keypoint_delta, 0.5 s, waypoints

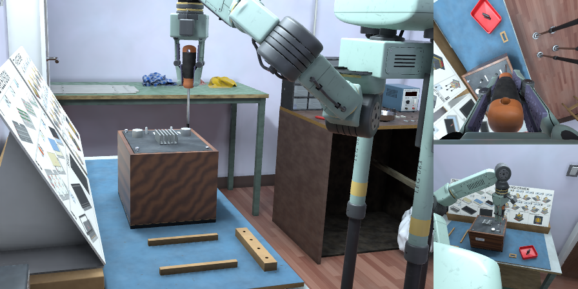R -62 140 1248, 0 100 0, 99 0 -11, 28. Base. Camera 441, 1 24 97, 100 -4 0

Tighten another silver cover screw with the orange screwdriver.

R497501501541500513459500487 B500500500
